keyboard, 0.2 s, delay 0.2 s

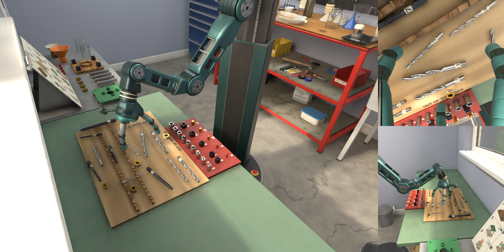R -197 591 746, 7 99 14, 45 -16 88, 146, tips 0 -75 155, 73 42 153, -73 42 153. Base. Camera 657, 1 60 80, 100 -1 0

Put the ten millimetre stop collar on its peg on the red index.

> z2 thumb 0 -2 -1
